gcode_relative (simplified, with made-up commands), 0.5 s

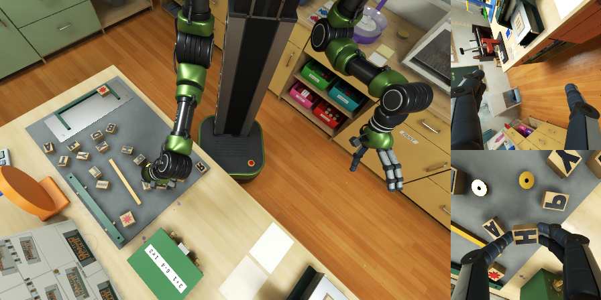R 462 -351 64, 0 0 -100, 12 99 0, 35, tips 0 -27 145, 12 25 147, -12 25 146. L 495 295 301, 77 14 -62, -61 -9 -78, 126, tips 0 75 145, 12 -74 147, -12 -74 147. Base. Camera 679 -203 869, -41 10 -91, 2 99 10

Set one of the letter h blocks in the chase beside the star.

T1 G91 G1 X-95.6 Y-77.0 Z4.5 A0.3 B-0.1 C-9.3 S20.5
